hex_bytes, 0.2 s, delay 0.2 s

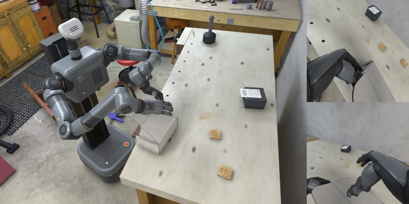R -15 757 739, 21 81 55, 97 -13 -19, 86, tips 17 -5 124, 28 98 125, 6 98 125, -17 98 121. L -19 866 845, 20 57 -80, -64 -54 -54, 4, tips 17 -34 124, 24 -54 125, 6 -55 124, -13 -51 121. Base. Camera 984, -4 70 72, 100 6 0

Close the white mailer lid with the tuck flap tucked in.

7F879884C7B67C28671B7800800800800800800800800800800800800800800800800800800FFF7FD7A57D37F683D7E38008217EB800800800800800800
